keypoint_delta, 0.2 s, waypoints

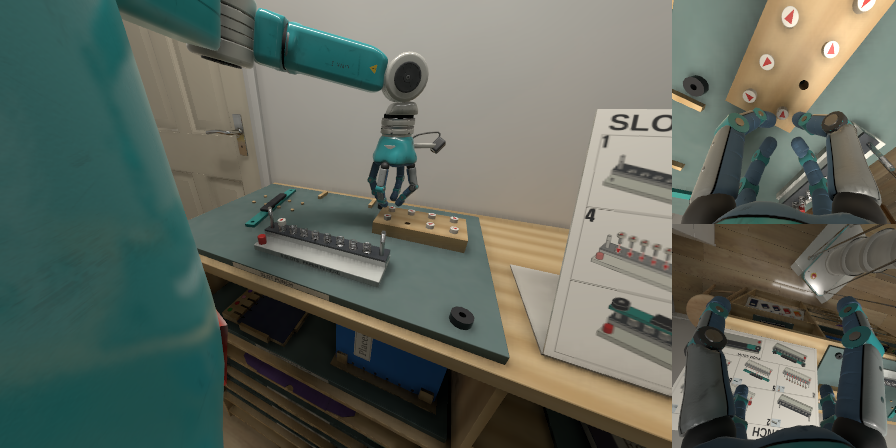R 348 -48 -52, 0 100 0, -57 0 82, 126, tips 0 -73 123, 72 0 123, 0 72 123, -72 0 123. L 114 176 447, 1 100 0, 79 0 -62, 27, tips 0 21 123, 20 0 123, 0 -20 123, -21 0 123. Base. Head 55 28. Camera 270, 0 47 88, 100 0 0

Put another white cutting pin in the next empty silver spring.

R499500500501500499501500499 L502513502498500493501499509t500500500i500500500m500500500r500500500 B500500500 E499500
